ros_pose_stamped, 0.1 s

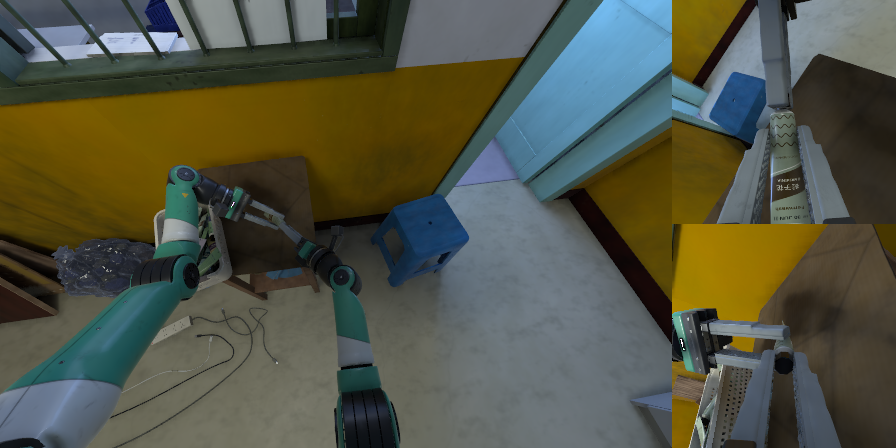R 410 293 95, 23 92 -30, 30 -36 -88, 16. L 417 334 87, 31 -73 -61, -87 5 -50, 24. Base. Camera 253 32 670, 38 23 -90, 52 -85 0
right_pose: {position: {x: 0.4101, y: 0.2930, z: 0.0949}, orientation: {x: -0.804, y: -0.057, z: -0.185, w: 0.562}}
right_gripper: {position: 0.0157}
left_pose: {position: {x: 0.4167, y: 0.3340, z: 0.0873}, orientation: {x: 0.541, y: -0.717, z: 0.427, w: 0.107}}
left_gripper: {position: 0.0243}
base: {forward: 0.0000, left: 0.0000, turn_left: 0.000}

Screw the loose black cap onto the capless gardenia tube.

right_pose: {position: {x: 0.4099, y: 0.2933, z: 0.0950}, orientation: {x: -0.805, y: -0.055, z: -0.184, w: 0.562}}
right_gripper: {position: 0.0088}
left_pose: {position: {x: 0.4169, y: 0.3336, z: 0.0874}, orientation: {x: 0.541, y: -0.716, z: 0.428, w: 0.107}}
left_gripper: {position: 0.0170}
base: {forward: -0.0001, left: 0.0001, turn_left: 0.000}
